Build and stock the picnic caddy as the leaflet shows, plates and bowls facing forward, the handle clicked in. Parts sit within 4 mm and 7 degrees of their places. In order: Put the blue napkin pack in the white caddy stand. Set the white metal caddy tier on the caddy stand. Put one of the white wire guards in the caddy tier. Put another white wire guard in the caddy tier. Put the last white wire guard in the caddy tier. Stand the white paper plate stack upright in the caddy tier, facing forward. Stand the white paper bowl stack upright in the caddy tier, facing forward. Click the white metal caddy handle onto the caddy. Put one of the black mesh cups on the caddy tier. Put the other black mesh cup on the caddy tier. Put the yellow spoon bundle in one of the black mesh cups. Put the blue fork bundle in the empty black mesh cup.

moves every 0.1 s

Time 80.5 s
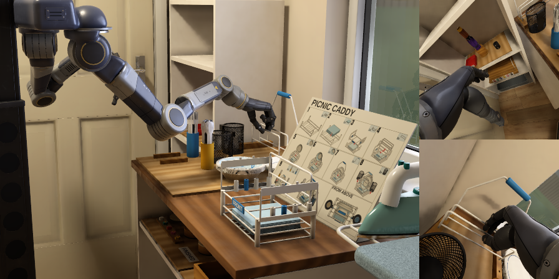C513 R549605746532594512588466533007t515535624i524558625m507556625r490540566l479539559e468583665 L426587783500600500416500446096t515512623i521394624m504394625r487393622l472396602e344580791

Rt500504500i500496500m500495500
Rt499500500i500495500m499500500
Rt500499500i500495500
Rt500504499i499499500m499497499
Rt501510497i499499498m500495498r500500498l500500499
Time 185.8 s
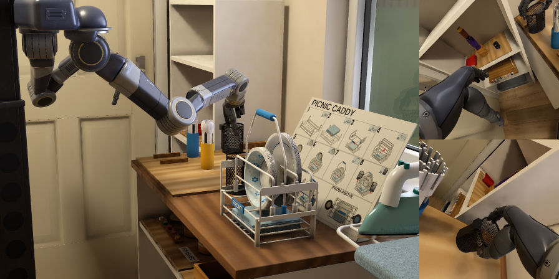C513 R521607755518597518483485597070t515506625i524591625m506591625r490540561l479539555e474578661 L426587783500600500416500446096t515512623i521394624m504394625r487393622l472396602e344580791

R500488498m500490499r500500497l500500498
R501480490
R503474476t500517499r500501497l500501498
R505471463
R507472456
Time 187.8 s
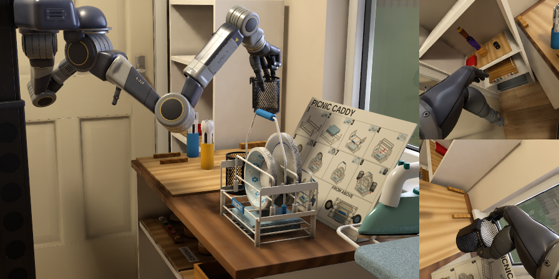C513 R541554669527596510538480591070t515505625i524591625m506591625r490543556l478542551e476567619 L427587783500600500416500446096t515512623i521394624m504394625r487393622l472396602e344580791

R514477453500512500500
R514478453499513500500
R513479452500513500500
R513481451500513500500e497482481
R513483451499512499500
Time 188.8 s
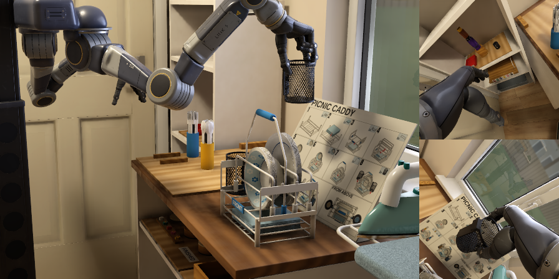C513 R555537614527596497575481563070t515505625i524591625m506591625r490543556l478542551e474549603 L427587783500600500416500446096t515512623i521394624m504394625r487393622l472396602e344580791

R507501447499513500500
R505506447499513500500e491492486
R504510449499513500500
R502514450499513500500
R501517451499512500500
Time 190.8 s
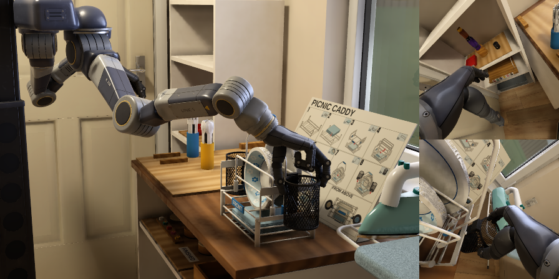C513 R546592544518597482597485517070t514505624i524590625m506591625r490543556l478542551e454566593 L427587783500600500416500446096t515512623i521394624m504394625r487393622l472396602e344580791

Rt502517499
hold
hold
hold
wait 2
R498498501
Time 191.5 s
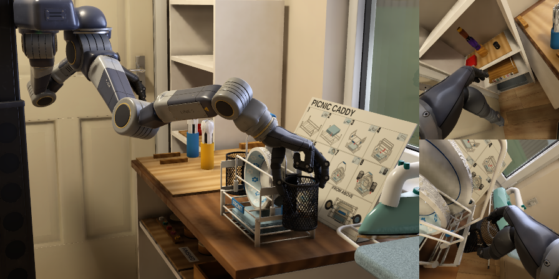C513 R546593545518597482597485517070t515505624i524590625m506591625r490543556l478542551e454566593 L427587783500600500416500446096t515512623i521394624m504394625r487393622l472396602e344580791

hold
R498499501
hold
hold
R498498503499500500500
R498498505497499500500
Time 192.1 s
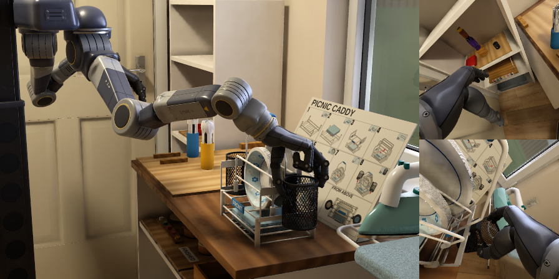C513 R546593546518597482597485517070t515505624i524590625m506591625r490543556l478542551e454567594 L427587783500600500416500446096t515512623i521394624m504394625r487393622l472396602e344580791

R497501504497499500500
R498504502498499500500
R498506501
R499507501
R499507501501500500500
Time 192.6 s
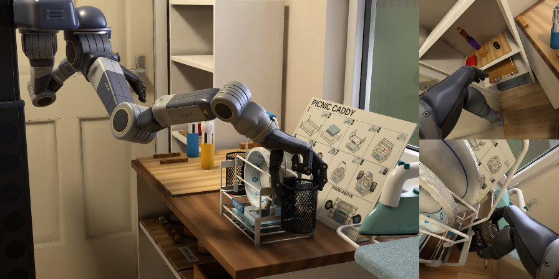C513 R545595546518596479597486519070t515505624i523590625m506591625r490543556l478542551e453570595 L427587783500600500416500446096t515512623i521394624m504394625r487393622l472396602e344580791

R499507501502500500500t500517499m501491499
R499506500502500501500
R499505500502500501500
R499502500
hold
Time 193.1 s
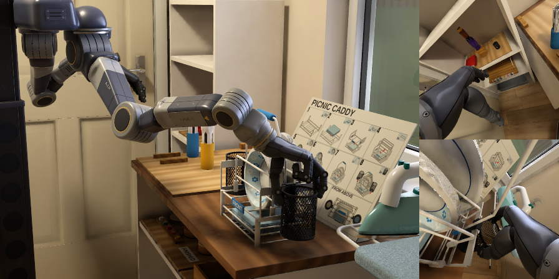C513 R545599546517597482597486518070t515505624i523590625m506591625r490543556l478542551e454569595 L427587783500600500416500446096t515512623i521394624m504394625r487393622l472396602e344580791

hold
Rt500509500i500496500m500495500
Rt501500500i499500500m500499500
Rt500499500i500502500m500502500
Rt500498500i500503500m500503500
Rt500497500i500504500m500504500
Rt500492500i500507500m500507500r500499502l500499501
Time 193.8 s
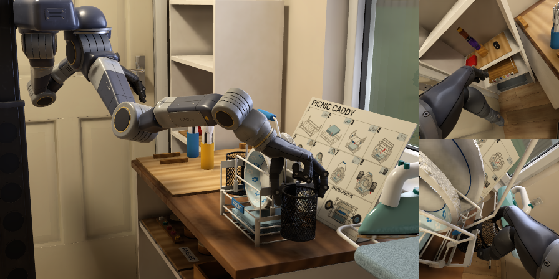C513 R545599546517597482597486518077t515502624i523594625m506594625r490543556l478542551e454569595 L427587783500600500416500446096t515512623i521394624m504394625r487393622l472396602e344580791

Rt500491500i500506500m500507500r500497503l501497503
Rr500499505l500499504
Ri500501500r500499503l500499503
Rr500500502l501499506
R499495500r500501504
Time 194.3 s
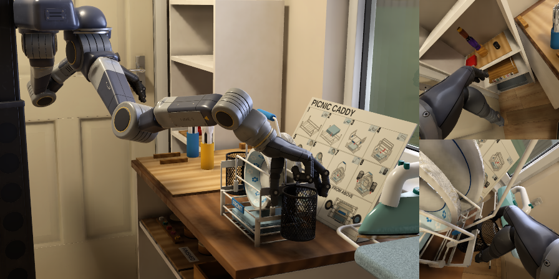C513 R545599546517597482597486518093t515493624i524600625m506601625r490541561l479539557e454569595 L427587783500600500416500446096t515512623i521394624m504394625r487393622l472396602e344580791

R499487500r500500504
R498482500r500500502
R498483500r500500502
R498488500r500499501
Rr500499501
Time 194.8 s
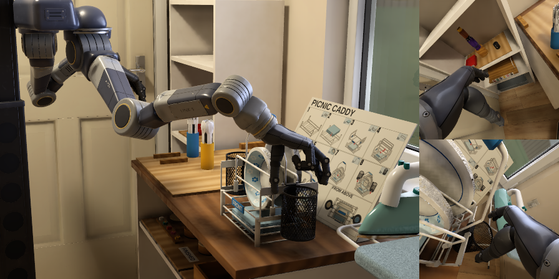C513 R545592546517597482597486518093t515493624i524600625m506601625r490541565l479539559e454567594 L427587783500600500416500446096t515512623i521394624m504394625r487393622l472396602e344580791

R499498500r500499501
hold
hold
R499490500t500509500i500492500m500491500
R498479501t500513500i500488500m500488500
R497463503500499500500t500512500i500489500m500488500
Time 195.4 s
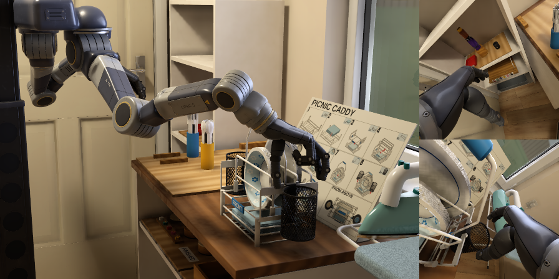C513 R545588546517597482597486518077t515501625i523592626m506593625r490540566l479539559e455565593 L427587783500600500416500446096t515512623i521394624m504394625r487393622l472396602e344580791

R496451507501498500500t500510500i500490500m500489500
R495443513501496500500t500505500i500497500m500497500e504477491
R494443520502495500500i500498500m500498500e503477491
R492446529502494500500t500503500i500499500m500498500
R490452537502492500500t501509500i500495500m500494500r500501498l500501498
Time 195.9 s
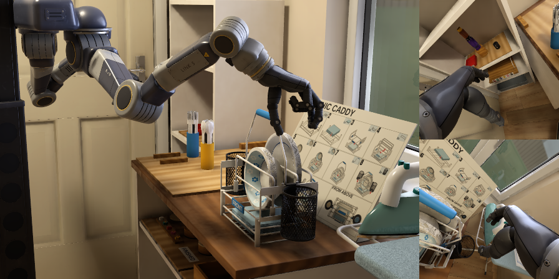C513 R543560555519597485596485525059t515510624i523584626m506584625r490540566l479539559e457555589 L427587783500600500416500445096t515512623i521394624m504394625r487393622l472396602e344580791

R489461546503492500500t500502500i500499500m500499500r499500500l500501500
R489471553503492500500t500499500i500499500m500501500r500500501l500500501
R490482558503492501500m500501500
R491491561502492501500t500498500
R492500562502492501500e505516512
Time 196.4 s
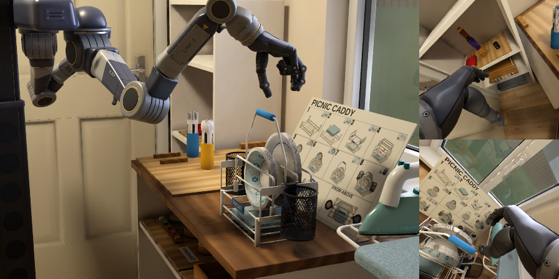C513 R539546584520598492591485539055t515512624i523582626m506582625r490540566l479539560e460557592 L427587783500600500416500446096t515512623i521394624m504394625r487393622l472396602e344580791

R493507562503492502500
R494512561503492502500
R495515560502492502500
R494517559502493502500
R493519558502493502500
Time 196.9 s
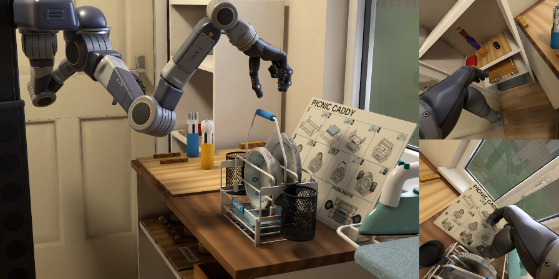C513 R537553618518598498585486551055t515512624i523582626m506582625r490540566l479539560e463568602 L427587783499600500416500446096t515512623i521394624m504394625r487393622l472396602e344580791

R491521558501492503500e502517518
R489521557501492503500e501515517
R487521556501493503500
R485521556501493503500
R481519556500492503500
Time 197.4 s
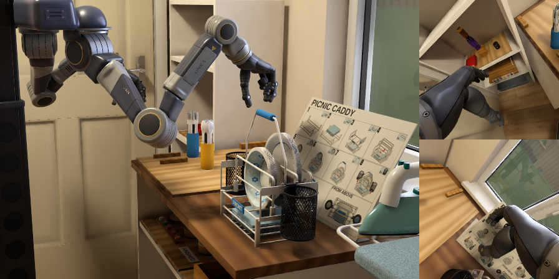C513 R532565649512599501578490562055t515512624i523582626m506582625r490540566l479539560e464577612 L426587783500600500416500446096t515512623i521394624m504394625r487393622l472396602e344580791

R477518555500492504500
R473516553500493504500
R469514551499493504500e501508517
R466513550499492504500e502506516
R464512549499493504500e503507518
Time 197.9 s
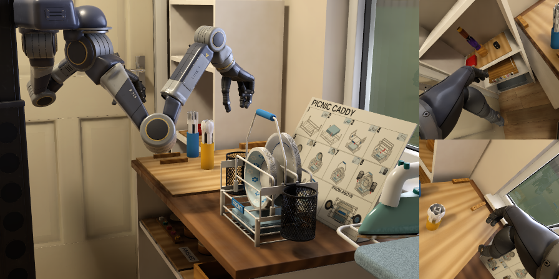C513 R517574679505600501569496573055t515512624i523582626m506582625r490540566l479539560e465582623 L426587783500600500416500446096t515512623i521394624m504394625r487393622l472396602e344580791

R462511546499494504500e502507520
R462511543499495503500e501507520
R466511536500497502500e498507517
R472511527500498501500
R483511515
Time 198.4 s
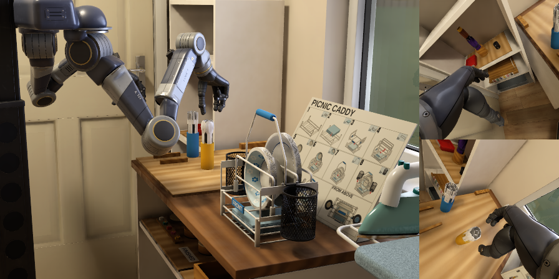C513 R499580701500600500563500578055t515512624i523582626m506582625r490540566l479539560e465586632 L426587783500600500416500446096t515512623i521394624m504394625r487393622l472396602e344580791

R493511505
R498507501
hold
hold
hold
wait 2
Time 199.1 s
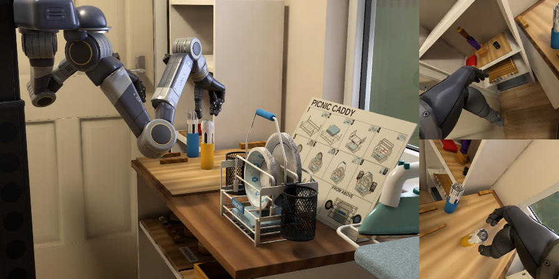C513 R498583703500600500563500578055t515512624i523582626m506582625r490540566l479539560e463588633 L426587783500600500416500446096t515512623i521394624m504394625r487393622l472396602e344580791

R500500498
hold
R500500498
hold
hold
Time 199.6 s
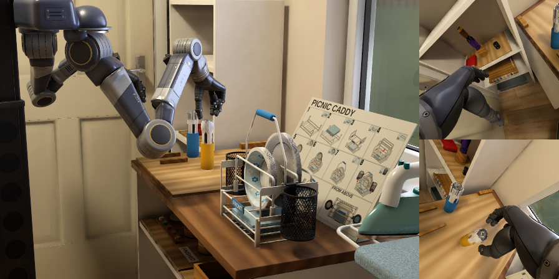C513 R498584702500600500563500578055t515512624i523582626m506582625r490540566l479539560e462589633 L426587783500600500416500446096t515512623i521394624m504394625r487393622l472396602e344580791

R499507500
R500515501
R500518501
R500518500
R499516499
